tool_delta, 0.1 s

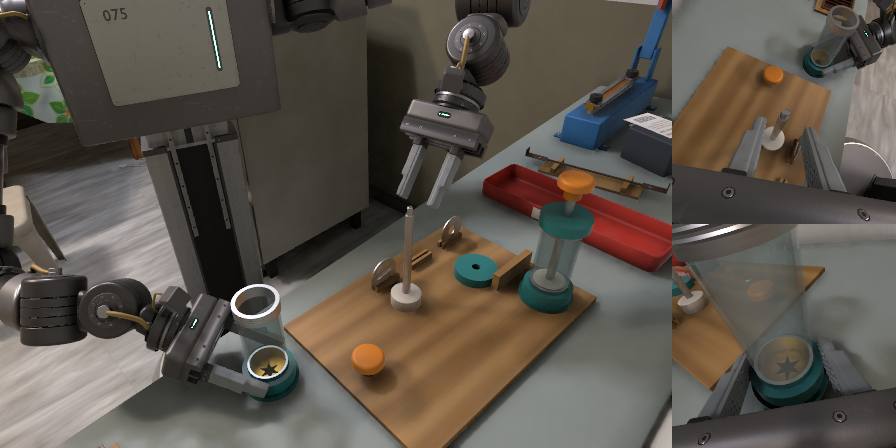R -118 516 411, 91 39 -16, -17 0 -98, 67. L 96 351 555, -42 74 -52, -78 0 62, 36. Camera 544, -3 58 81, 100 5 0

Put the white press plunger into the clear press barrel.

R500500500500500500493 L500500504500500500500
